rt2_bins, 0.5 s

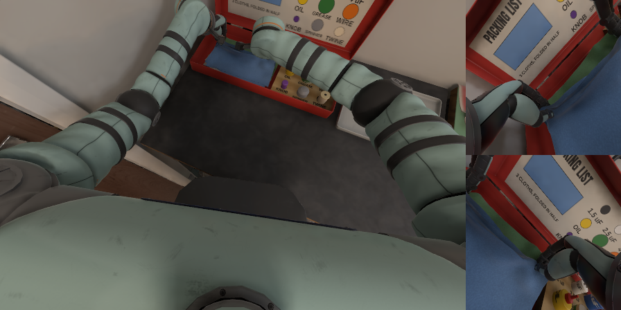R 635 -36 54, 13 -4 -99, 95 -28 14, 0, tips 14 37 102, 17 46 105, 5 47 105. L 687 139 53, 13 -4 -99, -95 28 -13, 0, tips 14 -33 103, 18 -44 105, 5 -42 104. Base. Head 8 66. Camera 110 9 549, 29 6 -95, 14 -99 -2

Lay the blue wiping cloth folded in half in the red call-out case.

0 146 123 118 128 128 128 255 128 128 128 128 128 128 128 128 128 146 122 118 128 128 128 255 128 128 128 128 128 128 128 128 128 128 128 128 128 128
